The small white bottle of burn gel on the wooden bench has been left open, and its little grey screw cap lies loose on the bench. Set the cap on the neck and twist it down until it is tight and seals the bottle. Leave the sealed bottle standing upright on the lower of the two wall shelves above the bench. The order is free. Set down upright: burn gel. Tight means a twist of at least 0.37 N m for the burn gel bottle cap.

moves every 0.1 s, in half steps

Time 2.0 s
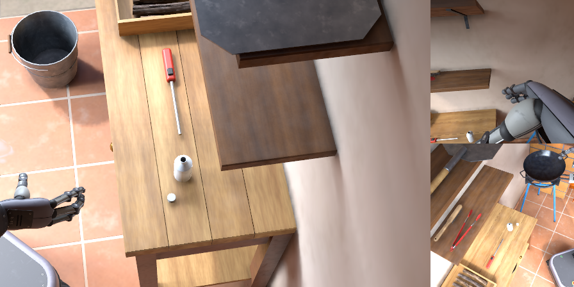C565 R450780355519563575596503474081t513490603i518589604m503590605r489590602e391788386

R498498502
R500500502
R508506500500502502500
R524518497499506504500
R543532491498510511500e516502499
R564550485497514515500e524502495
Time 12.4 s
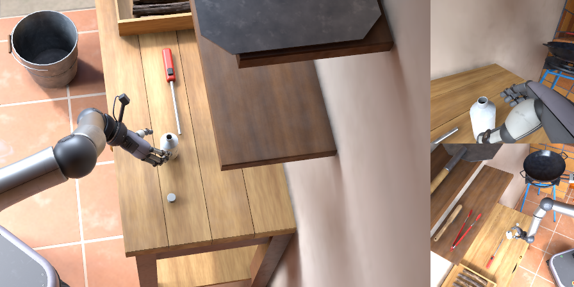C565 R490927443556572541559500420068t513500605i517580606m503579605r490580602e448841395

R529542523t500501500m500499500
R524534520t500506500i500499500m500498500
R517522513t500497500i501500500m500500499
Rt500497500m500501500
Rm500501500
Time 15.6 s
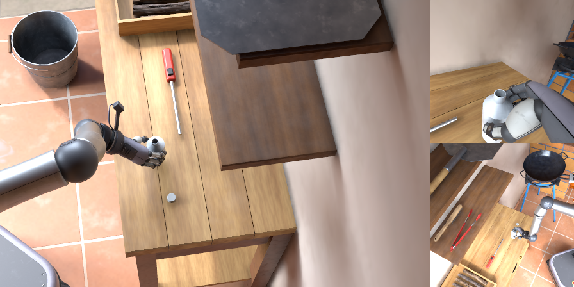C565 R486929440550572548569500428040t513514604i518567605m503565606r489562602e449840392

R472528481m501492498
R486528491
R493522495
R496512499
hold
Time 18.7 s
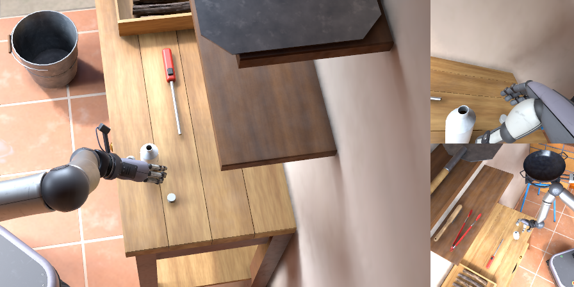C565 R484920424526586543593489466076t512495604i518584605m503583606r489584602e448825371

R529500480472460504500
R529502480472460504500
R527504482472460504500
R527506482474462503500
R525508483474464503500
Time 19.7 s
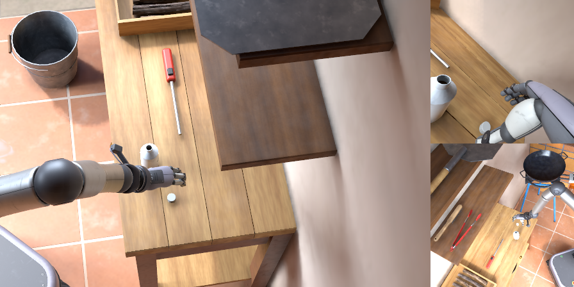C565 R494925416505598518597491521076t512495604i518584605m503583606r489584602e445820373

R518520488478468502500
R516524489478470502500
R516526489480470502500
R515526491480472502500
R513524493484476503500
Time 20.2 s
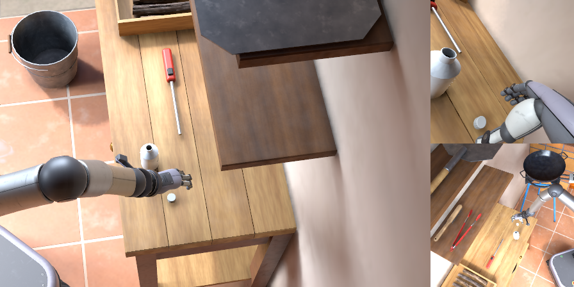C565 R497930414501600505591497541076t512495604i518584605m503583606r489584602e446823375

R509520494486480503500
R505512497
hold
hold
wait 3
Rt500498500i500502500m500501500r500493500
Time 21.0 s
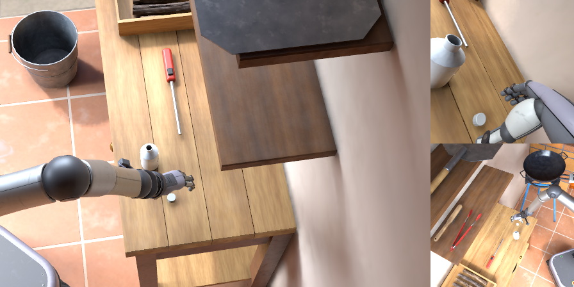C565 R499932413500600500588500548076t512495604i518584605m503583606r489584602e447825377

Rt500496500i501504500m501503500r501471495
Rt500495499i502505499m502505500r502454476
Rm502505500r502458457
hold
hold
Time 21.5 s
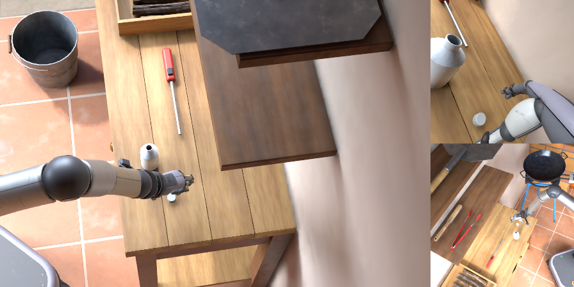C565 R499932413500600500588500548081t512490603i520588605m505589606r491534565e447825377

hold
Rr500500495
Re502502489
Re505506476
Re507512464
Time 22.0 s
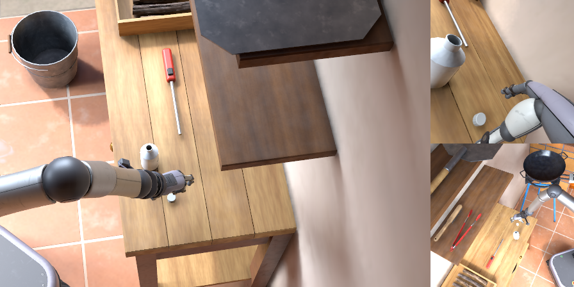C565 R498932413500600500588500547081t512490603i520588605m505589606r491534556e448826375

Re509516455
Re508518449
Re509524445
Re508530439
Re507536431
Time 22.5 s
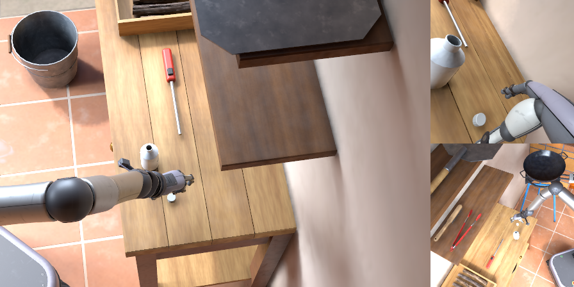C565 R499932413500600500588500547081t512490603i520588605m505589606r491534555e450829366

Re507550425
Re504560420
Re502574418
Re496580417
Re495578434
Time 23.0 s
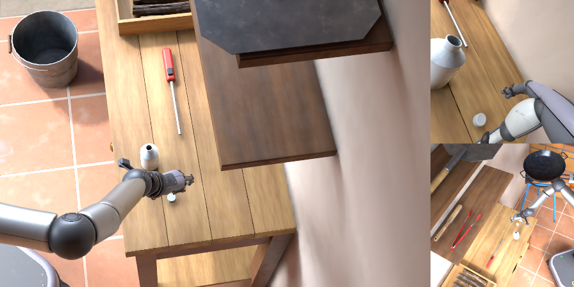C565 R498932413500600500588500547081t512490603i520588605m505589606r491534555e450841350

hold
R500498498
hold
hold
hold
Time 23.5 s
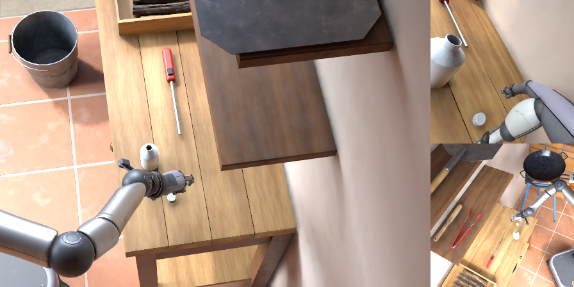C565 R499932413500600500588500548081t512490603i520588605m505589606r491534555e450847345

R498506500t500501500i500498500m500499499
R498512498t500509501i500490500m500490499
R498518498t500512501i500489500m500489500
R498520498t500515500m500487500
R498522498t500512500i500491499m500487500
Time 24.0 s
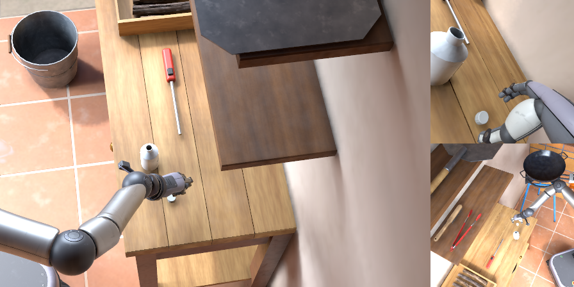C565 R498935413500600500588500548060t512503604i520576605m505577605r491534555e450848346

R498522498t500512500i500488500m500488500
R500522498i500494500m500493500
R500522500t500506500i500495500m500495500
R498522500i500499500m500499500
R498524500t501507500i500496500m500497500r500500499
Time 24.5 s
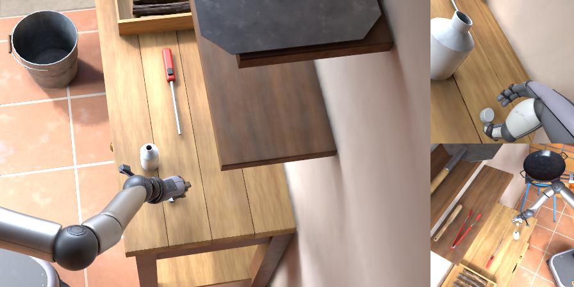C565 R499940412500600500588500548040t512514604i520566605m505567605r491534555e451849349

R498522500t500501500i500499500m500499500r501500500
R498522500t501508499i500496500m500495499r500500499
R498522500t500498500i500499500m500499500r500500501
R498520500i501500500
R498514500i500501500
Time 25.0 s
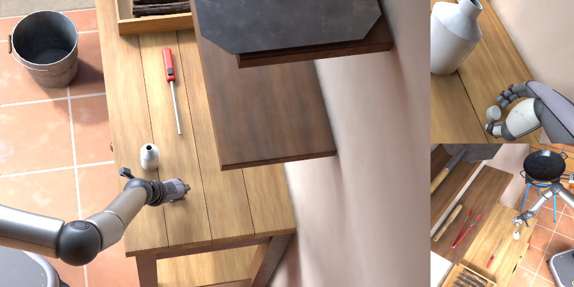C565 R499945412500600500588500548036t513516604i520564605m505564605r492534556e452850352

hold
R498502500
Rt500499500
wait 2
Rt500505500i500495500m500495500
hold
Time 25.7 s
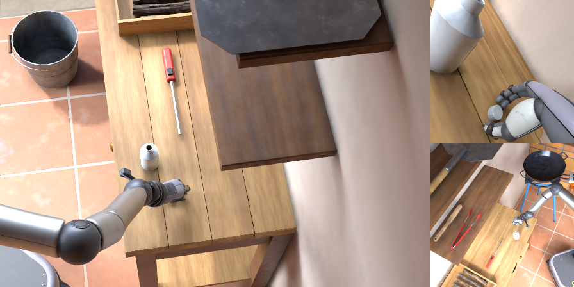C565 R499945412500600500588500548034t513516604i520562605m505562605r492534556e452850352

Rt500505500i500495500
Rt500504500i500495500m500495500
Rt500504500i500495500m500495500
Rt500504500i500495500
Rt500504500i500495500m500495500
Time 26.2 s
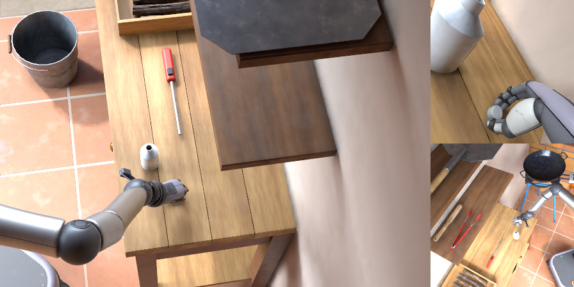C565 R499945412500600500588500548021t513522605i520555605m505555605r492534556e452850352

Rt500504500i500495500m500495500
Rt500499500i500497500m500495500
Rt500504499i500499499m500499499r500500499
Rt501510498i499498499m500499499r500500498
Rt501512497r500500497
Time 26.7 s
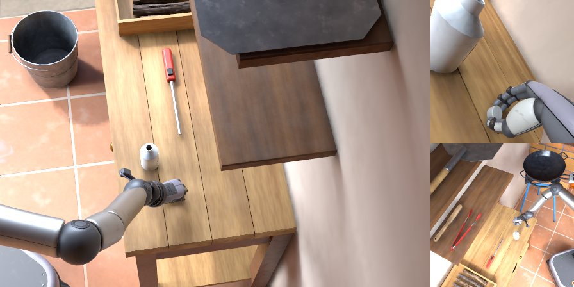C565 R499945412500600500588500548018t513523605i520553605m505554605r492534555e452850352

Ri499496499m500496498
Ri499494499r500500498
Rt500508498m500494498r500500498
Rr500500498
hold
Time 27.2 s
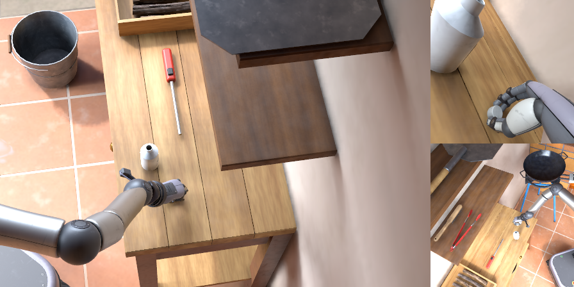C565 R499945412500600500588500548017t513524604i520553606m506554605r492534551e452850352

Ri500495498m499496498r500500498
hold
R496486503500498498500
R495464507500494498500t501509498m500496499r500501498
R492434512500492498500e487482464
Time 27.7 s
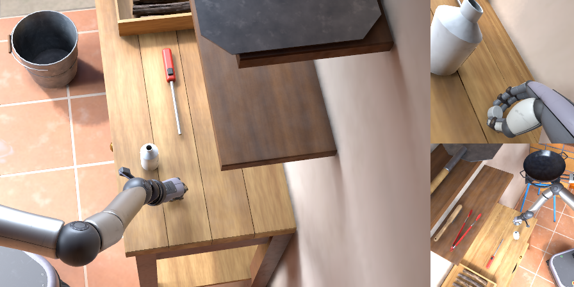C565 R498943413501600500587500549017t513524604i520553605m505554605r492534549e452850351

R489404518500488500500e483478456
R481386528500482500500
R472378542500472500500r500501499
R461390561500464500500
R452412577498458500500
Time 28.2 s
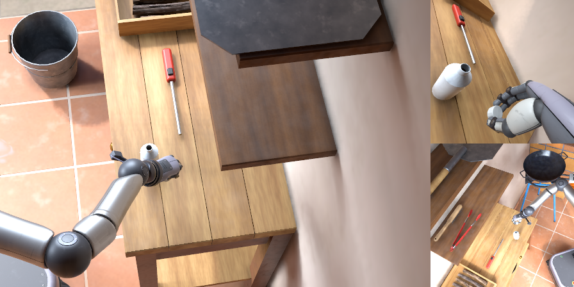C565 R494921420501600500578499562017t513523604i520553605m505554605r492536547e449844344

R448440586498454500500
R447466592500454500500
R449486584500458502500
R459496569500468502500
R471500547500478500500
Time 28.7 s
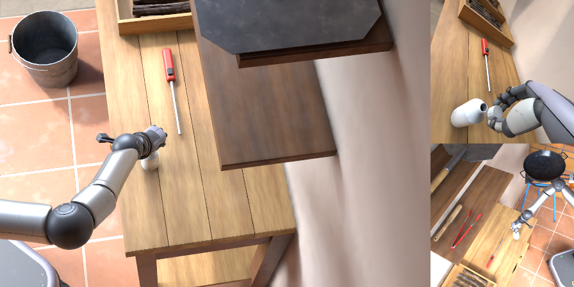C565 R485916436500600499558500581017t513523604i520553605m505554605r492536547e450834355

R483502526
R490502512500494500500
hold
R496498503
hold
hold
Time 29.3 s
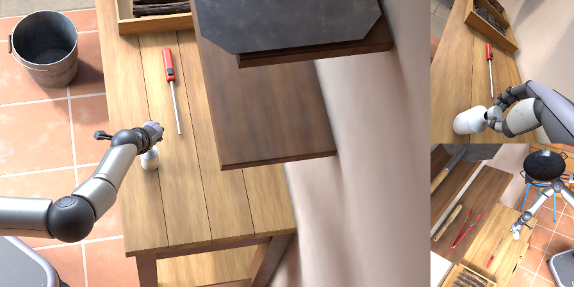C565 R483916438500600500555500584017t513523604i520553605m505554605r492536547e450833358

R498508498e503512495
R498516498502500500500e504514497
R500522498e504514501
R500520500e503508505
R498518500e504508507
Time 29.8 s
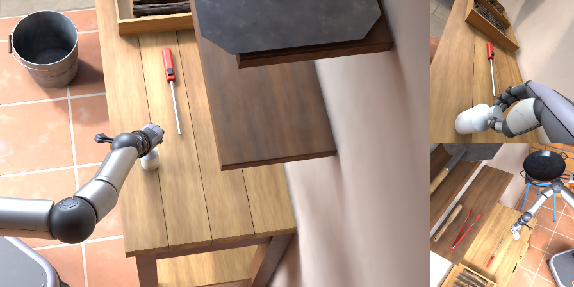C565 R484920438500600500555500584017t513523604i520553605m505554605r492536547e451835359

R498516500t502509498e503508505
R498516502500500500500e503508505
R498516500
hold
hold
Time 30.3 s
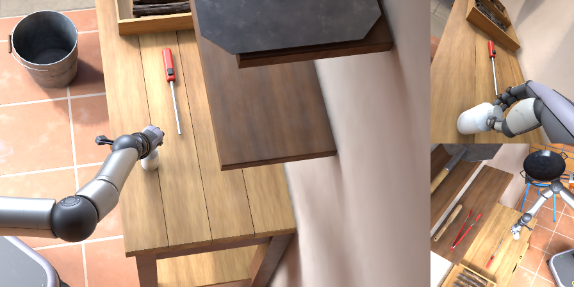C565 R484922438500600501555499584017t513523605i520552605m505553605r492536547e451837360

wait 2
R498506500t502514496i498493498m500494498
R498508500498504500500t502516495i498492498m500493497
R498508500498516500500t502517495
R498508498498532500500
R500506498500550502500
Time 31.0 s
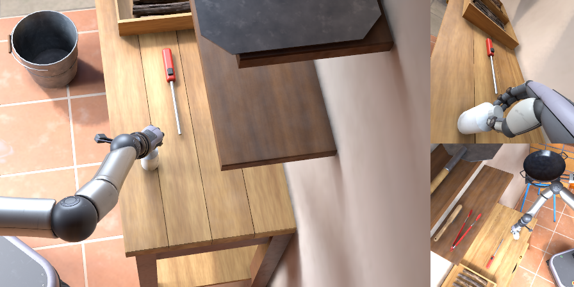C565 R483922438500600500560500580016t513524604i520552605m505553605r492536547e452837360

R500506498500564500500
R500506498500574500500
R500506498500578500500
R500506498500580500500
R499506496500580500500e504502552
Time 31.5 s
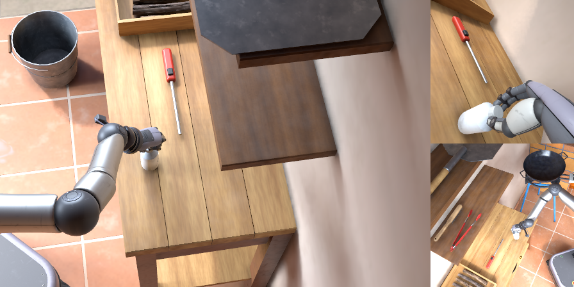C565 R484923438500600501590500544016t513524604i520552605m505553605r492536547e452838364

R499506496500580500500
R499506496500580500500
R497506496498580500500
R497506496498580500500
R497506496498580500500
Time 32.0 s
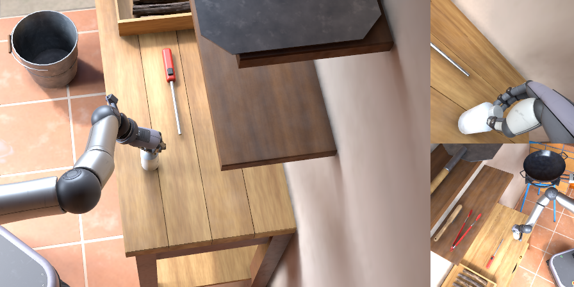C565 R484923438500600501600500492016t513524604i520552605m505553605r492536547e452838376

R495506495498580500500
R495506495498580500500
R495506497498580500500
R495506497500580500500
R493504497500580500500
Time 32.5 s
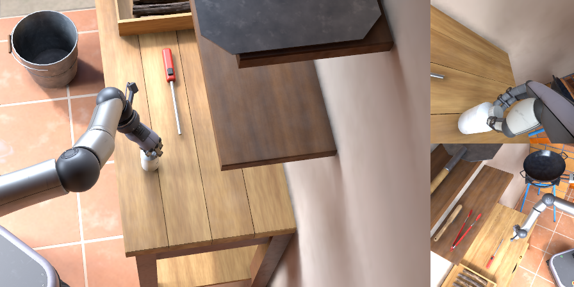C565 R484923438500600501581500441016t513524604i520552605m505553605r492536547e451840388

R493504497500578502500
R493504497498578502500
R494504499498580502500
R494504499498580502500
R494504499500580500500
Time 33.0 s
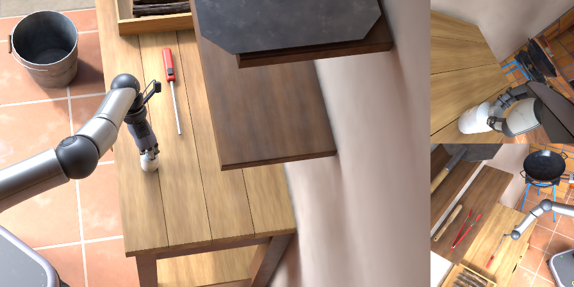C565 R484923437500600500540500408016t513524604i520552605m505553605r492536547e449845397

R494504501500576500500
R494504501500568500500
R494504501500556502500
R494504501500538502500
hold
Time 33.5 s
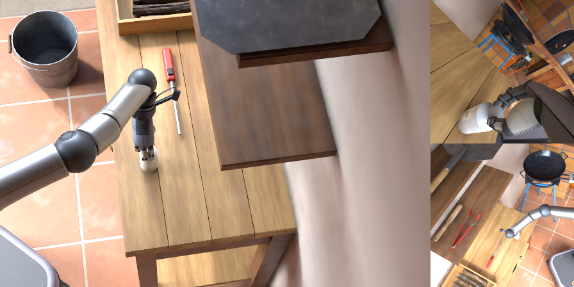C565 R483923437500600501498501400016t513524604i520552605m505553605r492536547e447851402

hold
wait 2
R496502501
R498498500t501512497i499493498m500495499
Rt500504499i500498499m500498499
Rt500499500i500501500m500501500
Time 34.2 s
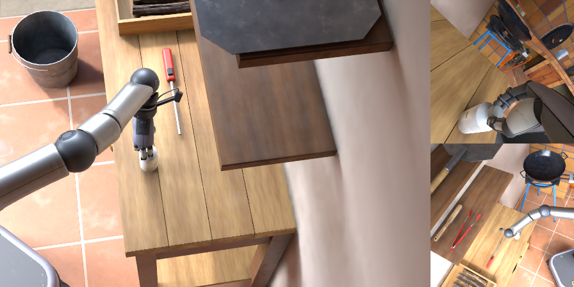C565 R483923437500600500494500400017t513523604i520553605m505554605r492536547e447851402

Rt500498500i500502500m500502500
Rt500497500i500503500m500503500
Rt500496500i500504500m500504500
Rt500496500i500506500m500505500r500499504
Rt500498500r500498505
Ri500503500m500502500r500498506
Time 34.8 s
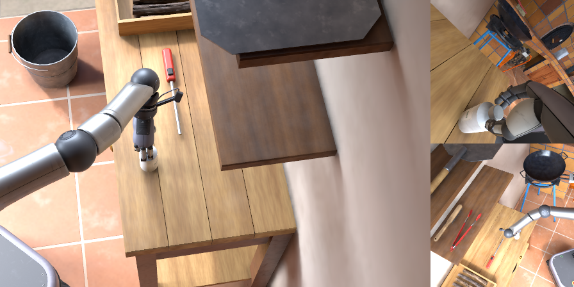C565 R483923437500600501494501400028t513519604i520559605m505560605r492535550e447851402

Rr500499505
R496498501500496498500t500496500i500503500m500504500
R498498500500474498500i500504500m500505500
R498498500500446500500t500496500m500504500
R500498498500414500500
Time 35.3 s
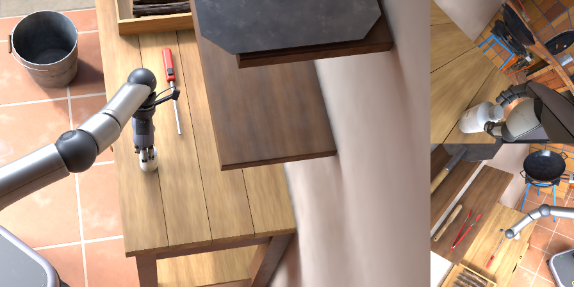C565 R483923437500600500505500400036t513515604i520564606m505564605r492534555e447849401

R500496498500392500500
R500496500500376500500
R498496500500370500500
R498498502500368500500e518466415
R496498503500368500500
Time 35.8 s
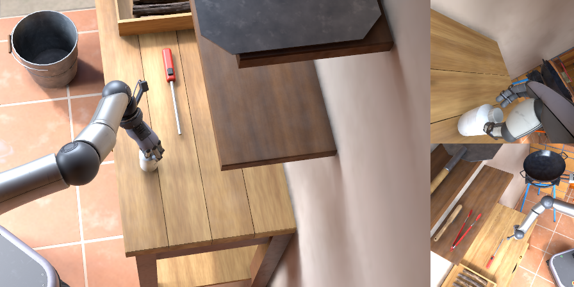C565 R484923437500600500576500435037t513514604i520564605m505565605r492534555e450840389

R495498503500368500500
R495498503500368498500
R495498503500368498500
R495498503500368498500
R495498503500368500500
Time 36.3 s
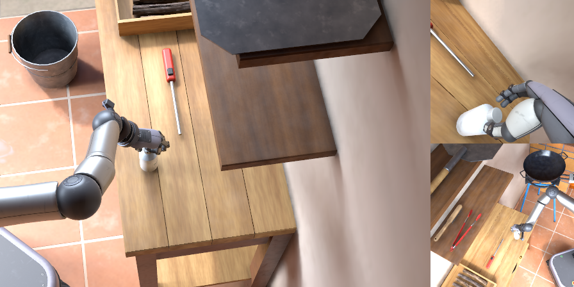C565 R484923438500600500598500520037t513514604i520564605m505565605r492534555e452838369

R495500503502370500500e496512417
R495498503502386500500
R496498503502406498500
R499496504504440497500
R501496504
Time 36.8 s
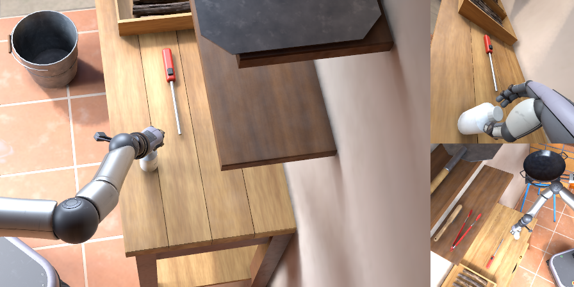C565 R483923438499600500560501580037t513514604i520564605m505565605r492534555e452838359

hold
hold
R498498500500498500500
R498498500
hold
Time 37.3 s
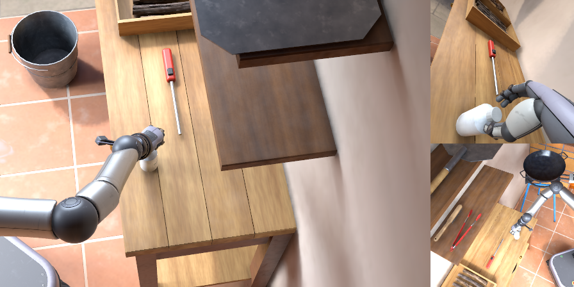C565 R484923438500600501555500583037t513514604i520564605m505565605r492534555e451837359

hold
hold
R493496495t500505500i500495500m500496500
R490494492t500506500m500495500
R490494492i500494500
Rt500505500i500494500m500495500
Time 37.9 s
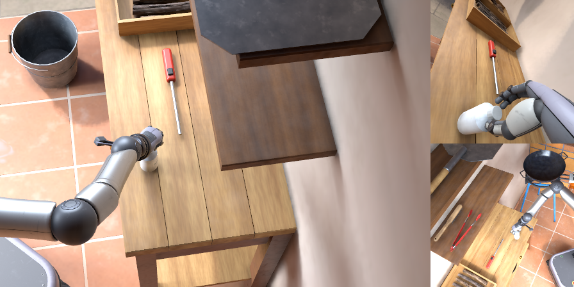C565 R483922437500600501555500583028t513519604i520560606m505560605r492534555e451837358

Rt500504500i500494500m500495500
Rt500504500i500494500m500495500
R498498500t500504500i500494500m500495500
Rt500504500i500498500m500495500
Rt500501500i500498500m500499500
Rt500507498i499496498m500498499
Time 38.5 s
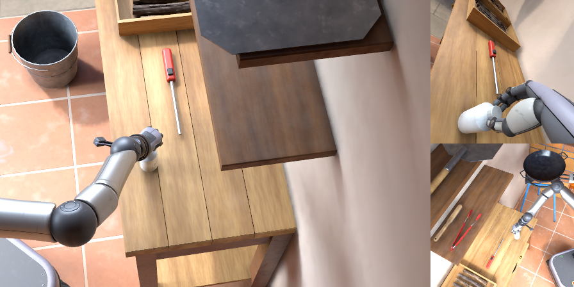C565 R483922437500600501555500583019t513523605i520553606m506554606r492534555e451837357

Rt501513496i499493497m500496497r500500498
Rt501514495i498492497m499494497
R498500500t502514496i498492498m499493498r500500497
R498504500i498491498
R498506500r500500498
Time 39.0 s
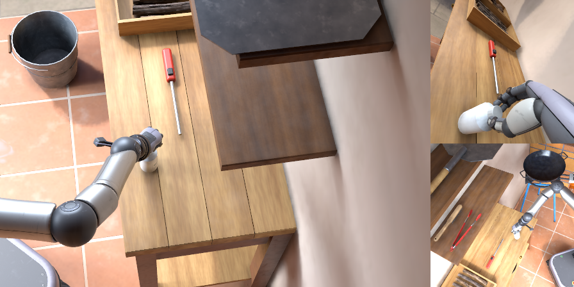C565 R483922437500600501555500583016t513524604i520553606m505554605r492534552e451837357

R498508498500502500500t501514496r500500498
R498508498498516500500t502516495i499491497m500493497r500500498
R498508498498532500500r500500498
R498506498498550500500r500501498
R498506498500564500500r500501498e506520509
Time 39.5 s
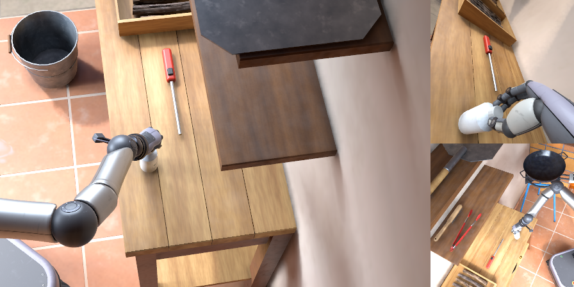C565 R483923437500600500566500575016t511524604i520552605m505553605r492534550e452838358

R498506498500574500500
R498506498500578500500
R500506500500580500500r500501499
R498506500500580500500
R498506500500580500500
